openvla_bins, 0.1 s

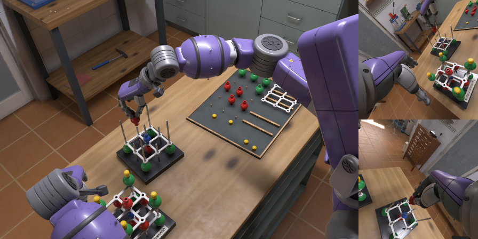R -140 -19 1019, 2 68 73, -99 -10 12, 2, tips 15 37 124, 24 54 125, 6 56 125, -10 43 56. L -231 191 802, 5 68 73, 30 68 -67, 96, tips 15 12 123, 21 -106 124, 4 -106 125, -13 -107 122. Base. Camera 978, -6 -68 -73

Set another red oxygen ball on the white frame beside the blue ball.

125 139 137 128 127 128 0 128 128 128 128 128 128 128 128 128 128 128 128 128 128 128 128 128 128 255 128 128 128 128 128 128 128 128 128 128 128 128 128 128 128
